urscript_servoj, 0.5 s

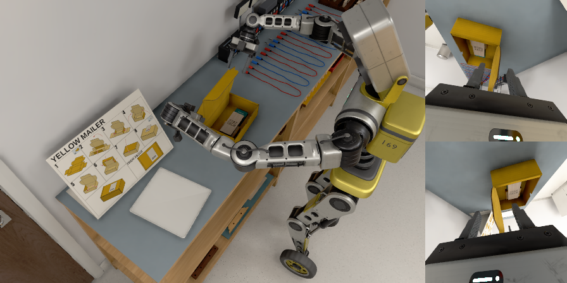R joints 88 24 -93 45 131 -75 -77, 598 -105 179, -3 66 -75, -100 -3 1, 67. L joints 78 35 -67 44 112 -89 -81, 589 229 178, 1 -66 -75, 100 3 -1, 48. Torso joints 470. Base. Camera 70 925 1184, 32 -50 -80, -85 -53 0
servoj([1.5393, 0.4250, -1.6201, 0.7938, 2.2949, -1.3077, -1.3496]) # right
rq_move(100) # right
servoj([1.3666, 0.6137, -1.1671, 0.7705, 1.9622, -1.5487, -1.4085]) # left
rq_move(145) # left
set_torso([0.470])
set_base([0.000, 0.000, 0.0000])

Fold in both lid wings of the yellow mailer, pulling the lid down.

servoj([1.5152, 0.4222, -1.6223, 0.8335, 2.2752, -1.2426, -1.2947]) # right
rq_move(255) # right
servoj([1.3249, 0.6283, -1.1641, 0.8504, 1.9460, -1.4770, -1.3361]) # left
rq_move(255) # left
